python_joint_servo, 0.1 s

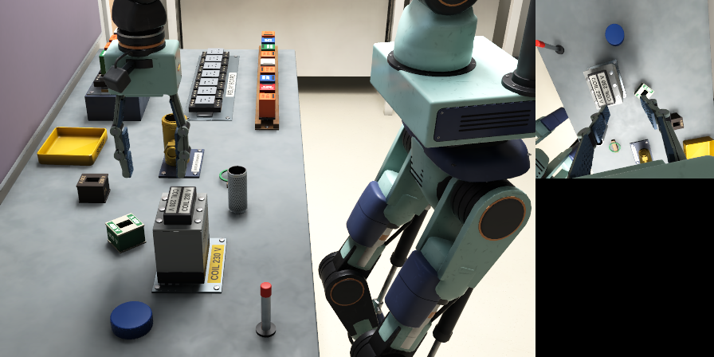R joints 1 36 20 100 -16 47 -51, 518 130 951, 0 0 -100, 98 -20 0, 68. Torso joints 399. Base. Camera 527 1031 1451, -17 -84 -51, -98 20 0
arm.servo_j([0.009, 0.630, 0.358, 1.743, -0.285, 0.825, -0.885])
arm.gripper.move(0.068)
torso.move(0.399)
base.move(0.000, 0.000, 0.000)

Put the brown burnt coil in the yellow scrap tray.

arm.servo_j([0.095, 0.669, 0.351, 1.667, -0.286, 0.863, -0.992])
